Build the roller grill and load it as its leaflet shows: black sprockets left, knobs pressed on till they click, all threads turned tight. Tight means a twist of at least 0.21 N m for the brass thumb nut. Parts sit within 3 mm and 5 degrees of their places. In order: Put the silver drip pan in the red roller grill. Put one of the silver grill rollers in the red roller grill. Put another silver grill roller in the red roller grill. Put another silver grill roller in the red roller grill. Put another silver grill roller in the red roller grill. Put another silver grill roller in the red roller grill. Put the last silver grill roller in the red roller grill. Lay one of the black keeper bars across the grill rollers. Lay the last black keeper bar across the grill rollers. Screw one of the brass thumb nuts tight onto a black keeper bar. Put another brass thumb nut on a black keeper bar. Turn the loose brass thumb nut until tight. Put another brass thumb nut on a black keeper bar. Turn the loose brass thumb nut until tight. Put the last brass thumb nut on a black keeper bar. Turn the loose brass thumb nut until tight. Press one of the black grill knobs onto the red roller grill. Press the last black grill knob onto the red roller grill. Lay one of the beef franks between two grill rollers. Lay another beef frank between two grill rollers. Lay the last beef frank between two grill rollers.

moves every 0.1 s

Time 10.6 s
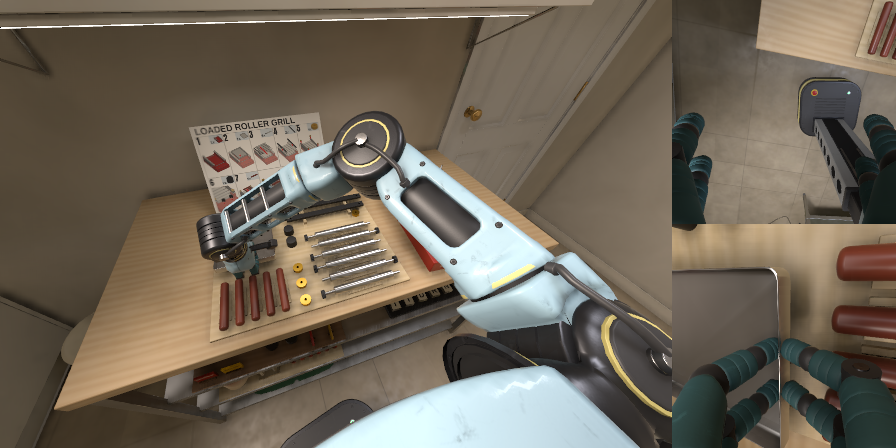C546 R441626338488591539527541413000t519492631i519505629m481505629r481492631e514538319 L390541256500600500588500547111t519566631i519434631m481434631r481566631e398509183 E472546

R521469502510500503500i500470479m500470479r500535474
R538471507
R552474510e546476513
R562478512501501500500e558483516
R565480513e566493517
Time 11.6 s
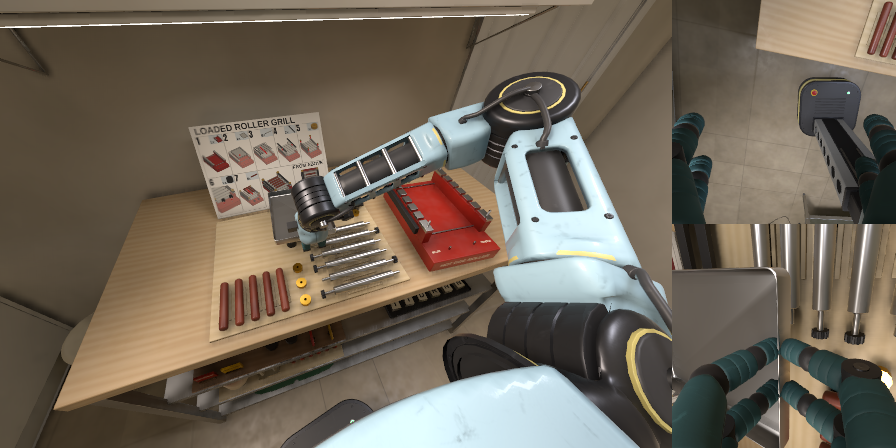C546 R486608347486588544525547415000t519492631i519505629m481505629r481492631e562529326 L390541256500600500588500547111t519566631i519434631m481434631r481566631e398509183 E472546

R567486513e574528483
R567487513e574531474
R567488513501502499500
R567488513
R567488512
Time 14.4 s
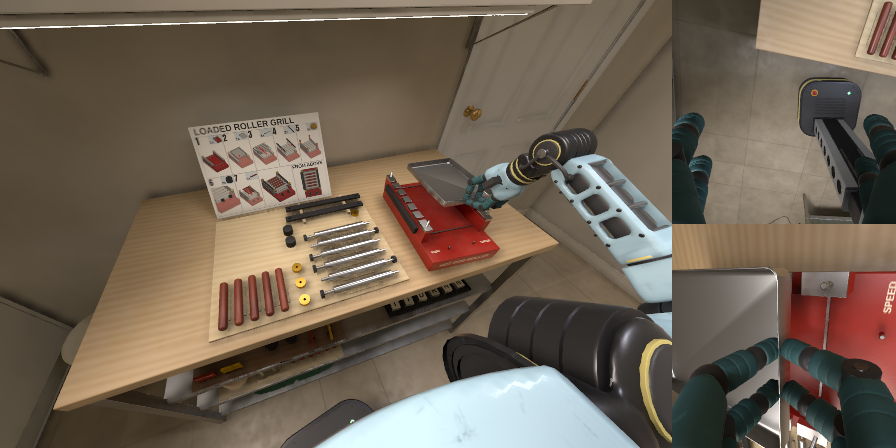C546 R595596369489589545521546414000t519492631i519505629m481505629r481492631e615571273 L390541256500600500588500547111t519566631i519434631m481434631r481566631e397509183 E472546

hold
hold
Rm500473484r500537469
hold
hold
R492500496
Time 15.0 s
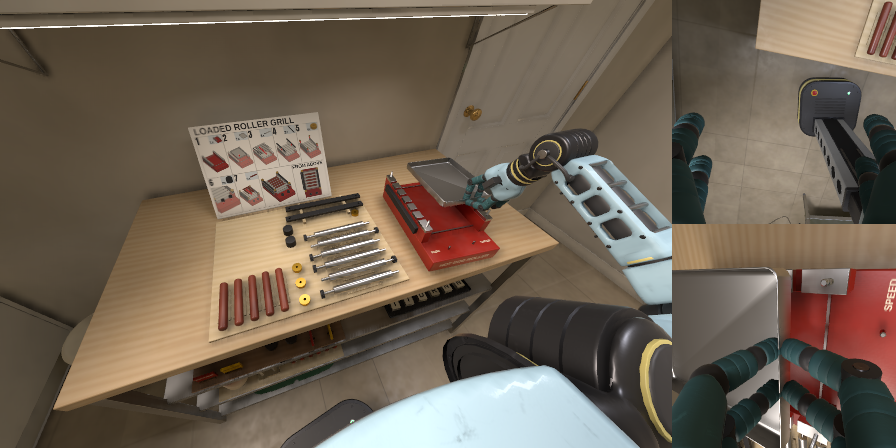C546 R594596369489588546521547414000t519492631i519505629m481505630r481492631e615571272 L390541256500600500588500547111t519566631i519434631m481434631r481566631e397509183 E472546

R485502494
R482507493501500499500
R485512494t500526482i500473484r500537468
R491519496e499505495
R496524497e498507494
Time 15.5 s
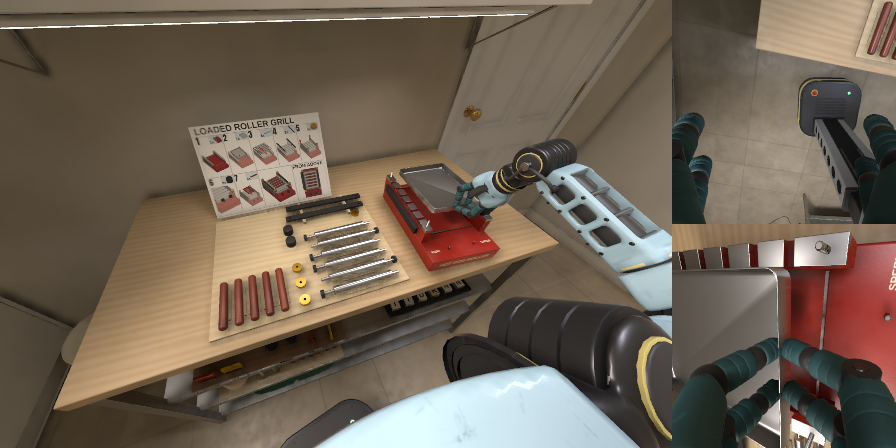C546 R589602367490588546521547414000t519493631i519505629m481505630r481492631e615571271 L390541256500600500588500547111t519566631i519434631m481434631r481566631e397509184 E472546

R499527498e498508493
R499528498
R500528498
R500528498
R500526498
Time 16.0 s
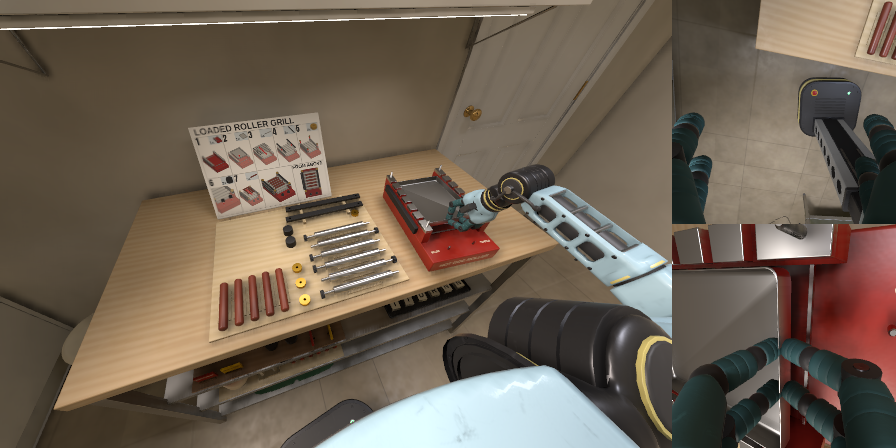C546 R588615367490588546521547414000t519492631i519505629m481505630r481492631e614573269 L390541256500600500588500547111t519566631i519434631m481434631r481566631e397509183 E472546

R500523498500500500500e499503499
R500515499493500499500e499496515
R499506501485500497500e499485533
R499500503478500495500m500473484r500538467e498473546
R499499503475500494500
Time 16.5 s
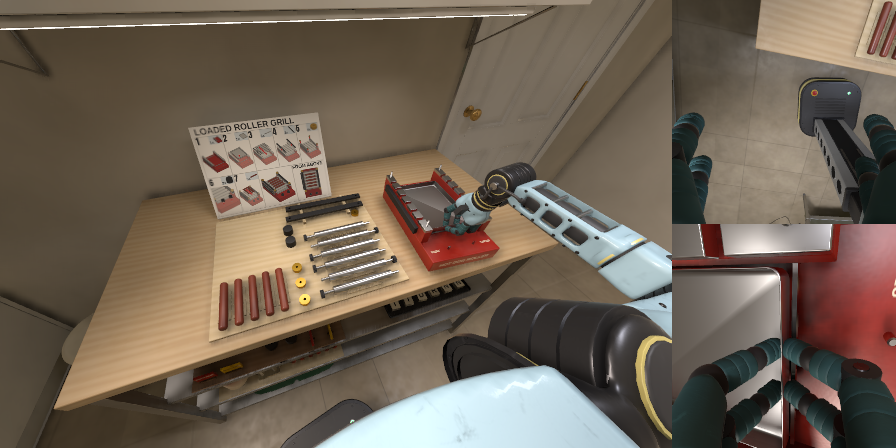C546 R588621368493596528523529407000t519493630i519506630m481506630r481493630e614569277 L390541256500600500588500547111t519566631i519434631m481434631r481566631e397509184 E472546

R499499503474500494500
R499499502475500494500
R499499501483500495500t500525484i500471482m500471482r500536468
hold
hold
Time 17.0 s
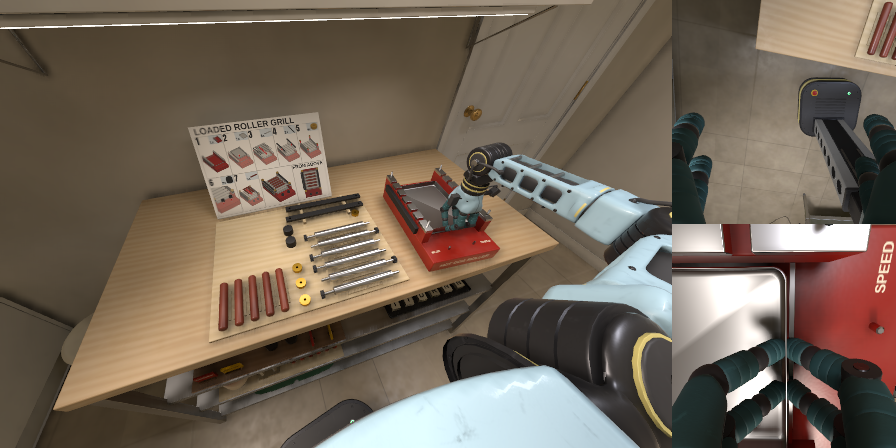C546 R589621368500600501524501403000t519495630i519507631m481507631r481495630e610557294 L390541256500600500588500547111t519566631i519434631m481434631r481566631e397509183 E472546

Ri500469480r500535469
R500499499
R499500499499500500500t500518490i500476487m500476487r500528479
Rt500507497i500491496m500491496r500511494
Rt500499500i500501500m500501500r500499500
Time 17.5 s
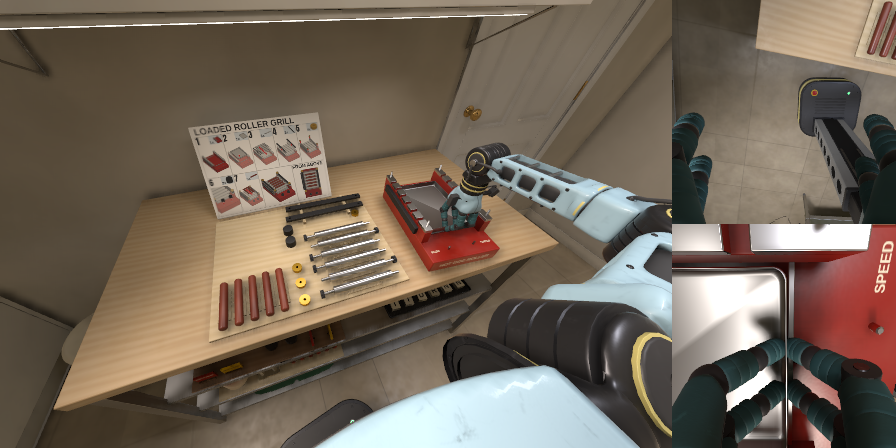C546 R588621368500600500524500403000t519494630i519508631m481508631r481494630e610557295 L390541256500600500588500547111t519566631i519434631m481434631r481566631e397509183 E472546

R500499499t500497500i500503500m500503500r500497500
Rt500495500i500505500m500505500r500495500
Rt500493500i500506500m500507500r500493500
Rm500505500r500494501
Rt500496501
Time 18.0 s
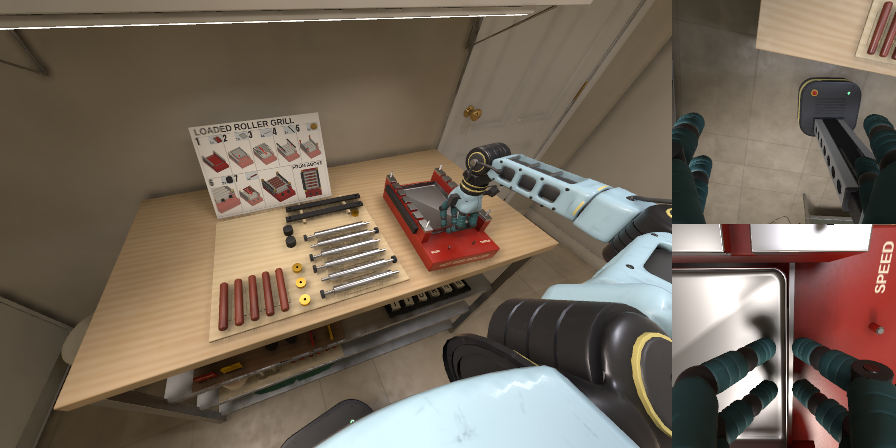C546 R588621368500600500524500403012t519486630i519514631m481515631r481486630e610557295 L390541256500600500588500547111t519566631i519434631m481434631r481566631e397509183 E472546

hold
hold
R500498499t500504500i500495500m500495500r500504500
R500496499t500505500
Rt500505500i500495500m500495500r500504500
Rt500505500i500494500m500495500r500504500
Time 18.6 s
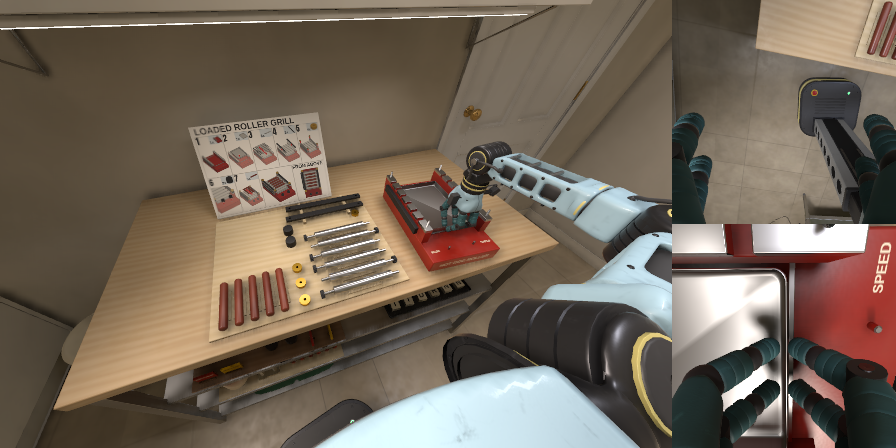C546 R588620368500600500524500403004t519490631i519510631m481510631r481489631e610557295 L390541256500600500588500547111t519566631i519434631m481434631r481566631e397509183 E472546

Rt500505500i500495500m500495500r500504500
Rt500505500i500494500m500495500r500504500
Rt500500499i500500499m500500499r500504501
R501499500t500505497i500491496m500492496r500506497
Rt500514492i500477487m500478488r500520489
Rt500522487i500466477m500467478r500530478
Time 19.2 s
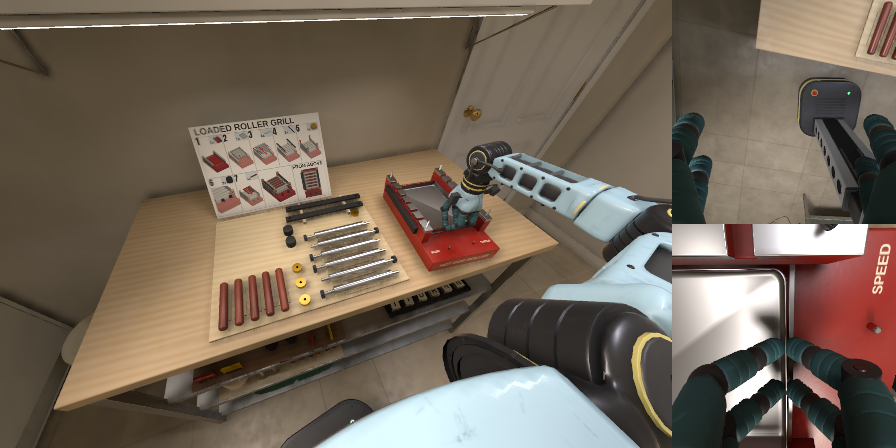C546 R589620368500600500524500403000t519493630i519507631m481508631r481493631e610557295 L390541256500600500588500547111t519566631i519434631m481434631r481566631e397509183 E472546

R501499499t500524486i500465474m500465475r500532476
hold
R500499499t500523486i500466475
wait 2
Rt500512494i500481490m500481490r500517490
Rt500500501i500499500m500501500r500501500
Rt500498500i500502500m500502500r500498500
Rt500496500i500504500m500504500r500496500
Rt500493499i500507499m500506499r500493499
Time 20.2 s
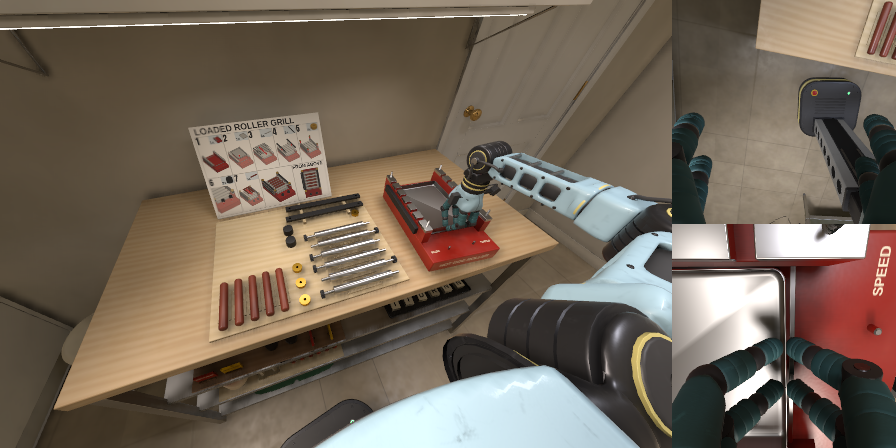C546 R589620369500600500524500403002t519491631i519509632m481510631r481491631e610557295 L390541256500600500588500547111t519566631i519434631m481434631r481566631e397509183 E472546

Rt500493500i500507499m500507500r500493500
Rt500496501i500505500m500504500
Ri500502500r500498501
hold
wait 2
R500488499t500494500i500505500m500506500r500494500
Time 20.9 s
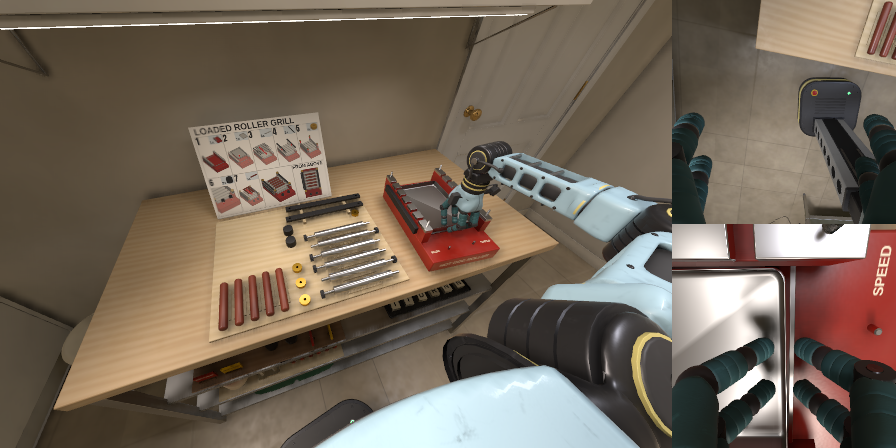C546 R589620369500600500524500403014t519485631i519515631m481515631r481485631e610557295 L390541256500600500588500547111t519566631i519434631m481434631r481566631e397509183 E472546

R499475499t500493500i500507500m500507500r500493500
R495460496
R489452492
R473452483501499500500
R457458473
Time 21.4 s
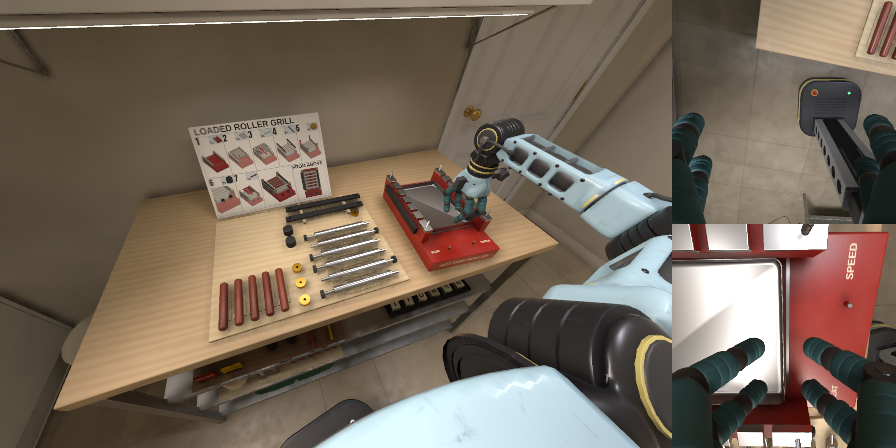C546 R585605367500600501524501403028t519479631i519522631m481522631r481479631e610557294 L390541256500600500588500547111t519566631i519434631m481434631r481566631e397509183 E472546

R444471465501498500500
R437483460501498500500
R434495459501498501500
R433504458501498502500
R433510458501498502500
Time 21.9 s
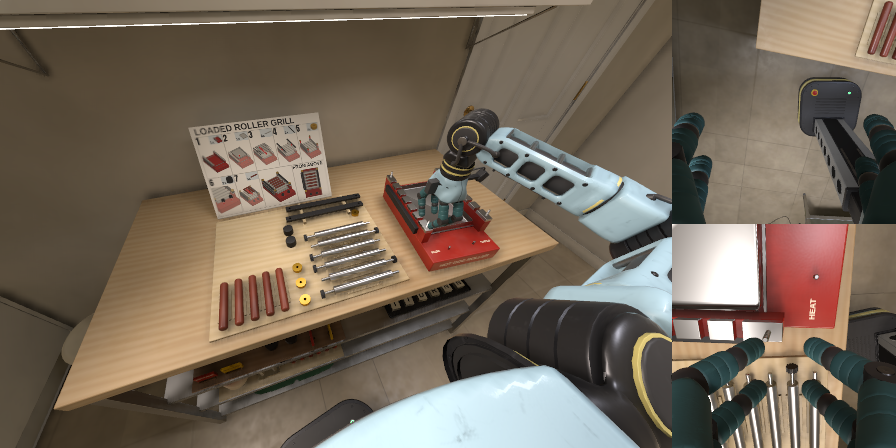C546 R559598351501600505526504404028t519478631i519522631m481522631r481478631e611556294 L390541256500600500588500547111t519566631i519434631m481434631r481566631e397509184 E472546

R434515458500498502500
R435519459500498502500
R436523460500498502500
R439527461501498502500
R444530464501498502500e468482536
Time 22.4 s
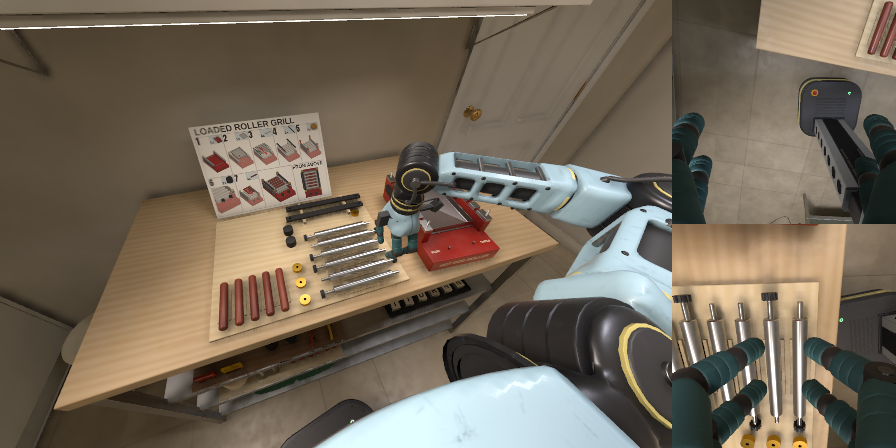C546 R531606335500600507529506405028t519478631i519522631m481522631r481478631e604550305 L390541256500600500588500547111t519566631i519434631m481434631r481566631e397509184 E472546

R457530471e472484530
R471526480500499502500e477490522
R485517488500499502500
hold
hold
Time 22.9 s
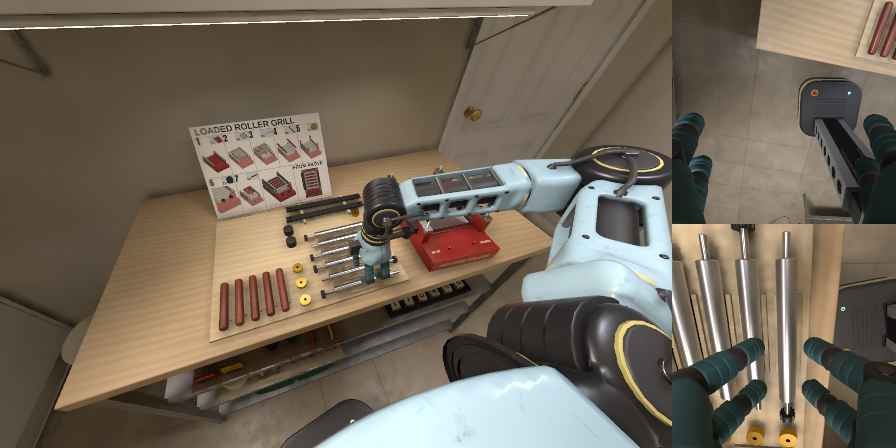C546 R519616327498600507531508405028t519478631i519522631m481522631r481478631e595546314 L390542256500600500588500547111t519566631i519434631m481434631r481566631e398509183 E472546

hold
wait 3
R501500500
hold
R501501500
R501500500
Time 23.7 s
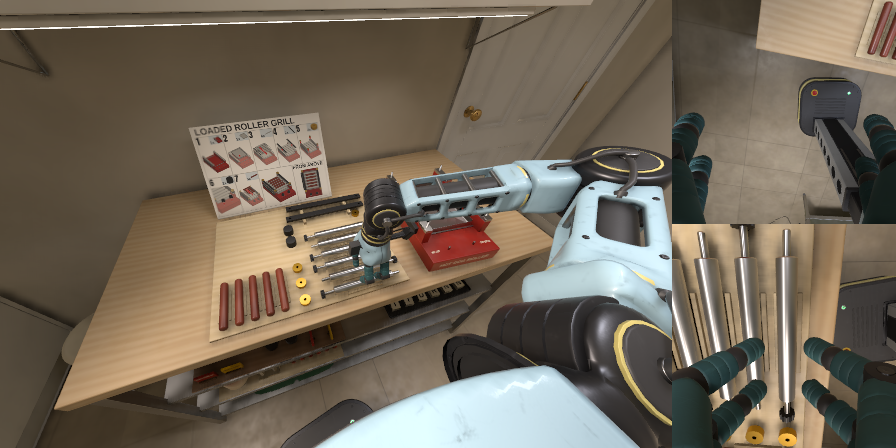C546 R519616327498600507531508405028t519478631i519522631m481522631r481478631e595546314 L390541256500600500588500547111t519566631i519434631m481434631r481566631e397509183 E472546

hold
hold
hold
R500512499
R500524500
R501532500
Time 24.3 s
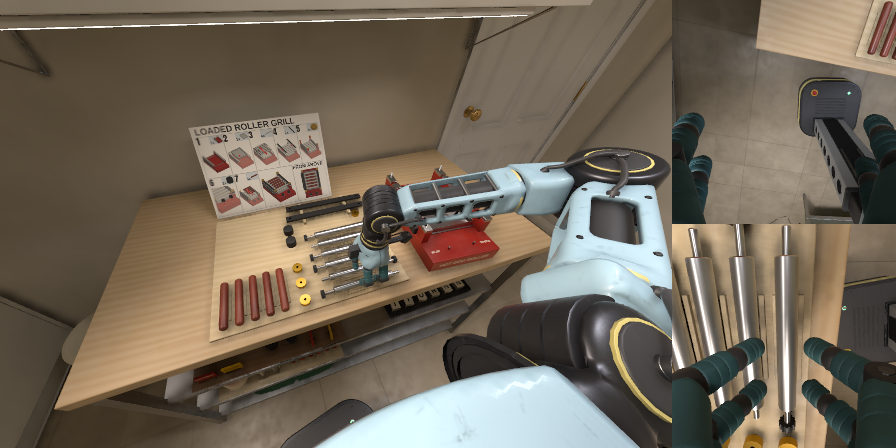C546 R519621327498600507531507405028t519478631i519522631m481522631r481478631e594547315 L390541256500600500588500547111t519566631i519434631m481434631r481566631e397509183 E472546

R501530500
R501527499
R501522499
R501515498
hold
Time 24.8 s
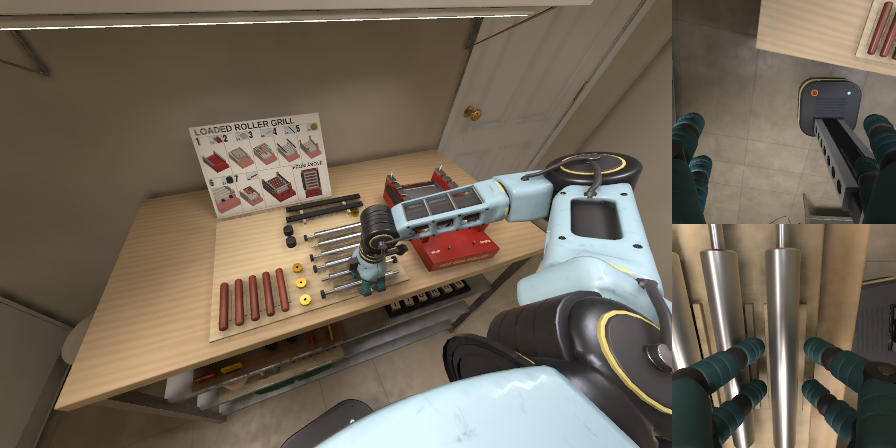C546 R519632327498600507531507405028t519478631i519522631m481522631r481478631e592550317 L390541256500600500588500547111t519566631i519434631m481434631r481566631e397509183 E472546

hold
hold
Rt500506500i500495500m500495500r500506500
hold
Rt500506500i500495500m500495500
Rt500506500i500495500m500495500r500506500
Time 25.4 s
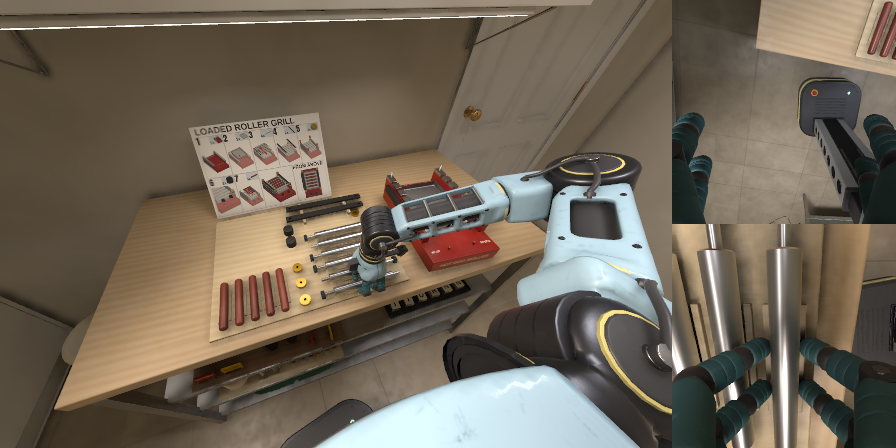C546 R519632327498600507531508405020t519483632i519519631m481519631r481483631e592550317 L390541256500600500588500547111t519566631i519434631m481434631r481566631e397509183 E472546

Rt500503499i500497499m500497499r500503499
R500500500t500506498i500491497m500491497r500509497
Rt500510496i500485494m500484494r500515494
Rt500511495i500483493m500482493r500516493
R500498499m500483493
R501489499
R501477500
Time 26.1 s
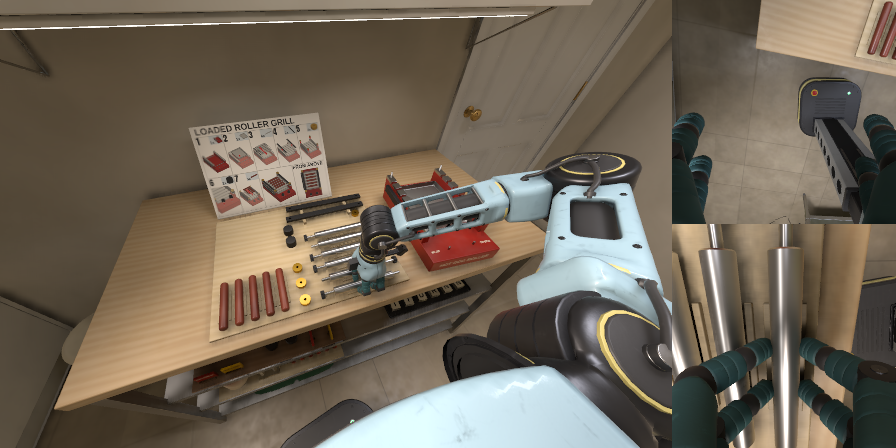C546 R519631327498600507531507405016t519485631i519518631m481518631r481485631e592550317 L390541256500600500588500547111t519566631i519434631m481434631r481566631e397509183 E472546

R504462504501501500500
R507452510
R515448523503501501500
R523450536504501502500
R531456547505501502500
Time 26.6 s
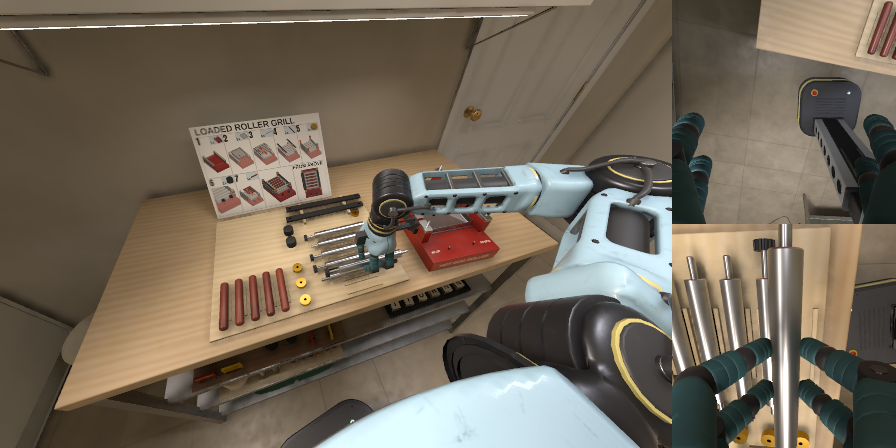C546 R523612334496599510530511405016t519485631i519518631m481518631r481485631e599548310 L390542256500600500588500547111t519566631i519434631m481434631r481566631e398509183 E472546

R535463553506501502500
R538470557507501501500
R539475559507502501500
R540479561508502501500
R540483562508502502500
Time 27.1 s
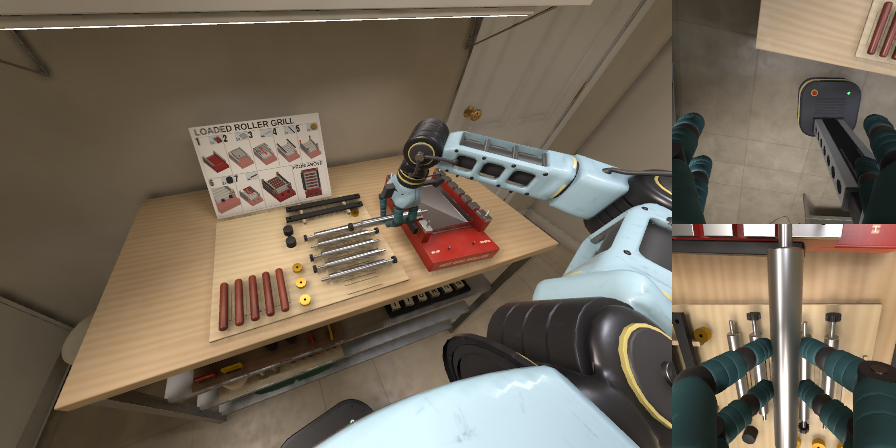C546 R539599359493598519527520406016t519485631i519518631m481518631r481485631e604550304 L390541256500600500588500547111t519566631i519434631m481434631r481566631e397509183 E472546

R541486562508502502500
R541489563508502501500
R541491563509502501500
R541493563509502501500
R541496563509502501500
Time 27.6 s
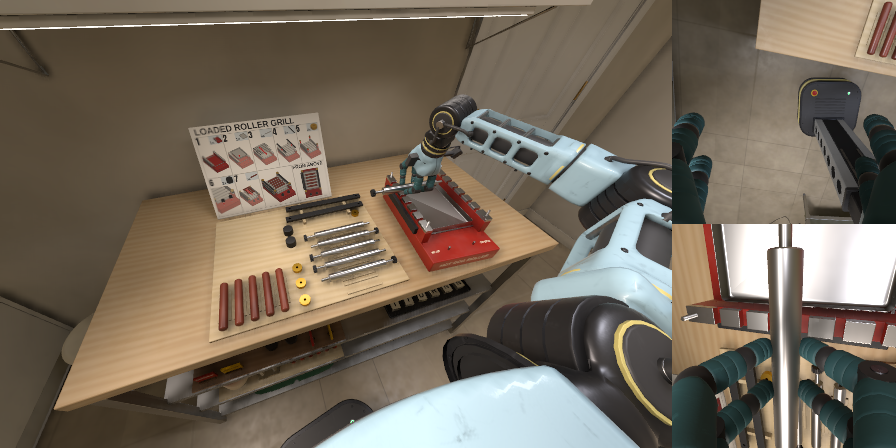C546 R556595386491595529524530408016t519485631i519518631m481518631r481485631e602549306 L390541256500600500588500547111t519566631i519434631m481434631r481566631e397509183 E472546

R541499562509502501500e482490518
R540502561509502501500
R537505557509502501500
R530509544508502501500
R521512531507502500500
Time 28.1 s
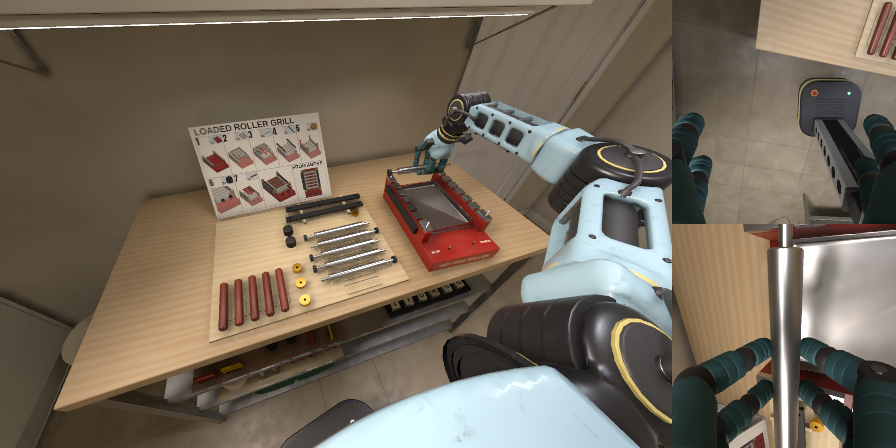C546 R572597411489592538521540411016t519485631i519518631m481518631r481485631e593546315 L390541256500600500588500547111t519566631i519434631m481434631r481566631e397509183 E472546

R512509516
hold
hold
hold
hold
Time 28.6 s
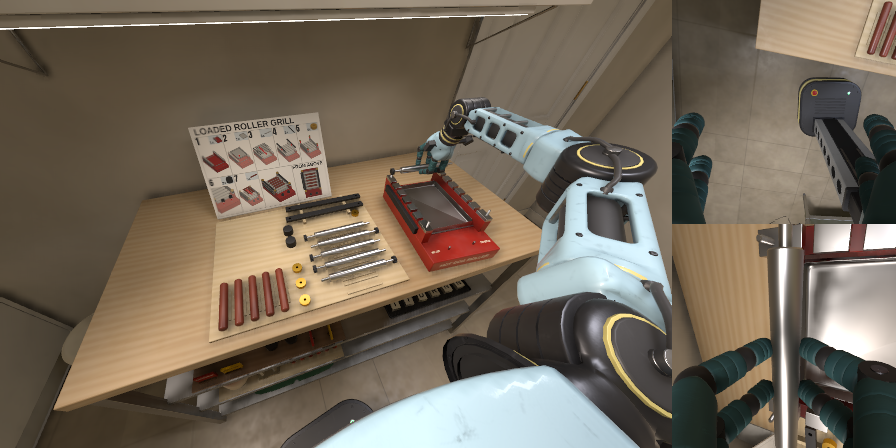C546 R575599416490590542520543412016t519485631i519518631m481518631r481485631e591546317 L390541256500600500588500547111t519566631i519434631m481434631r481566631e397509183 E472546

hold
hold
hold
R499498498
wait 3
R500510499500499501500
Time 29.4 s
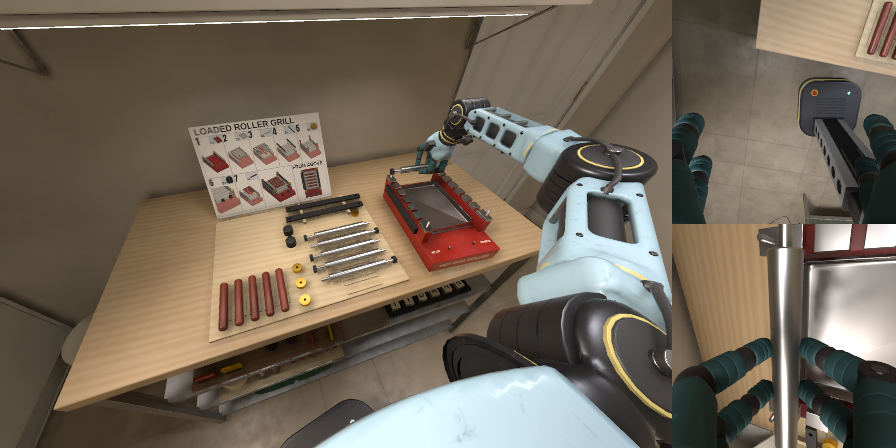C546 R575599416490590542520543412016t519485631i519518631m481518631r481485631e591546317 L390541256500600500588500547111t519566631i519434631m481434631r481566631e397509183 E472546

R501520499
R501526499499499501500
R500524499
R500521498
R500517498
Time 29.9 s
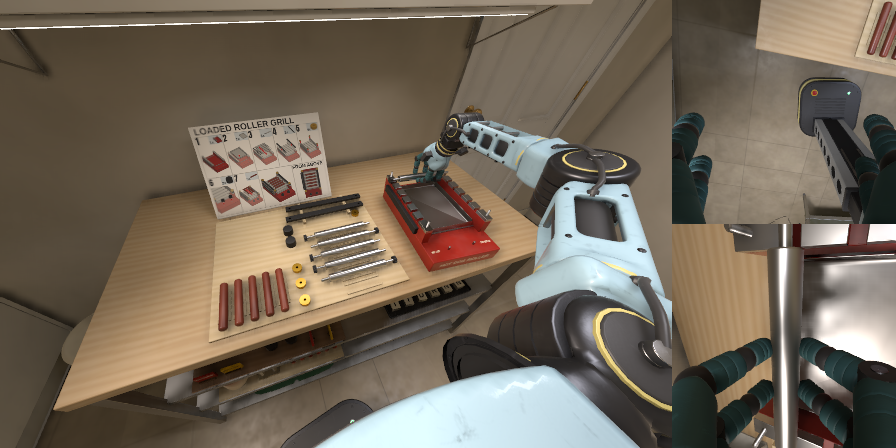C546 R575609416489591541521542412016t519485631i519518631m481518631r481485631e590549318 L390541256500600500588500547111t519566631i519434631m481434631r481566631e397509183 E472546

R500511498
Rt500509497m500483493
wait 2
R500500499t500505498i500491497m500491497r500508497
Rt500501500i500501500m500501500r500501500
Rt500498500i500502500m500502500r500498500
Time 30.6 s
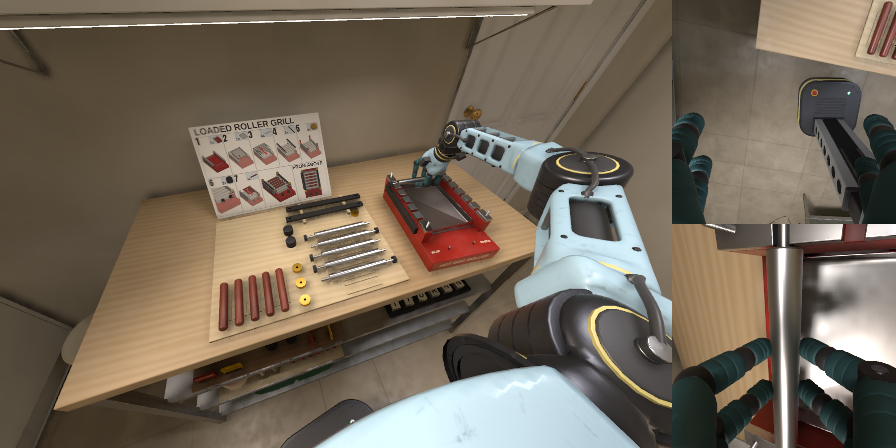C546 R575612416489590541521543412018t519484631i519518631m481518631r481484631e590550318 L390541256500600500588500547111t519566631i519434631m481434631r481566631e397509183 E472546

R500498498t500496500i500504500m500504500r500496500
R501489494t500496500i500504500m500504500r500496500
R501479489500498500500i500503500m500503500
R497473479499490500500t500497500i500501500m500501500r500497500
R489473470497479499500
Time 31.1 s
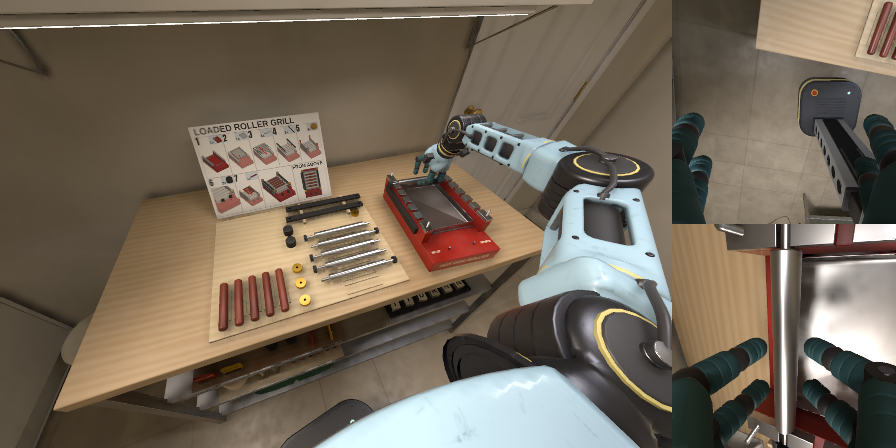C546 R575607413487591541524542413027t519480631i519522631m481522631r481480631e593549315 L390541256500600500588500547111t519566631i519434631m481434631r481566631e397509183 E472546

R478480461494463497500r500498500
R469487455493450496500
R463494450492441494500
R460498448493438493500
R458500447494437492500
